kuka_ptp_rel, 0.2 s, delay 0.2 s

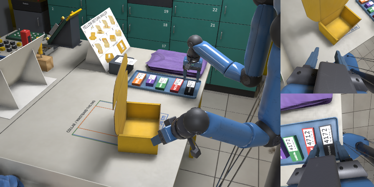R joints 32 -7 117 -9 -105 60, 332 -414 69, -1 -17 -99, -100 9 0, 58. L joints 32 -9 128 43 -105 -62, 415 254 172, 46 -49 -74, -73 -69 0, 55. Torso joints 756. Base. Camera 352 1137 877, 14 -85 -51, -98 -18 2

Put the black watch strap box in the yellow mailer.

R: PTP_REL {A1 0.34, A2 -0.45, A3 -2.36, A4 0.56, A5 2.86, A6 0.10}
